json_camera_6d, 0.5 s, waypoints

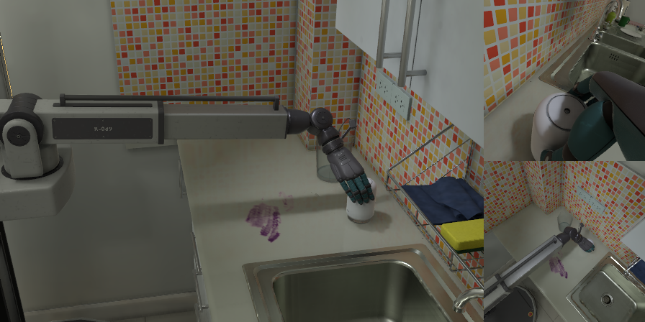R 342 82 1701, 40 77 50, 26 42 -87, 75, tips 15 5 123, 21 97 121, 4 93 123, -12 91 119, -28 91 104. Camera 956, -1 -89 -46
{"arm": {"position": [0.342, 0.082, 1.701], "rotation": [0.876, -0.482, 0.032, 0.263, 0.421, -0.868], "gripper": 0.075, "thumb": [0.015, 0.005, 0.123], "index": [0.021, 0.097, 0.121], "middle": [0.004, 0.093, 0.123], "ring": [-0.012, 0.091, 0.119], "little": [-0.028, 0.091, 0.104]}}

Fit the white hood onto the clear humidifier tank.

{"arm": {"position": [0.343, 0.081, 1.700], "rotation": [0.877, -0.480, 0.031, 0.262, 0.423, -0.868], "gripper": 0.077, "thumb": [0.015, 0.004, 0.123], "index": [0.021, 0.098, 0.121], "middle": [0.004, 0.094, 0.123], "ring": [-0.012, 0.092, 0.119], "little": [-0.028, 0.092, 0.104]}}
